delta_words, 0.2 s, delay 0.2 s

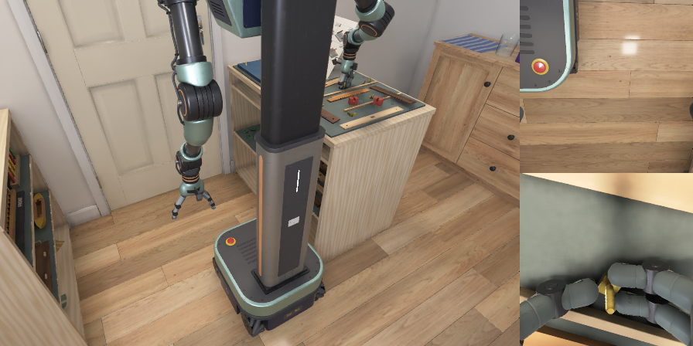R 423 668 1522, 0 100 0, 60 0 80, 8, tips 0 -14 129, 12 9 130, -12 12 131. L -247 871 864, -5 100 -3, -88 -6 -47, 126, tips 0 75 145, 12 -74 147, -12 -74 147. Base. Camera 1480, 0 62 78, 100 0 0

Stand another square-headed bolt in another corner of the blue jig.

R right 1 up 14 away 1 close 8t500505498i500497499m500495499 L right 0
